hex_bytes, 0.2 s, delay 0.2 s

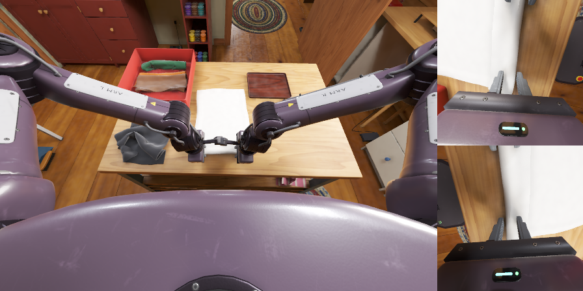R 78 584 276, -14 95 27, 0 -28 96, 28. L -64 584 280, 14 95 27, 1 28 -96, 28. Base. Head 0 63. Camera 604, 0 89 46, 100 0 0

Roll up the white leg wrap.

8007E67FC800800800D1380181A7FE800800800CBA800800800800800
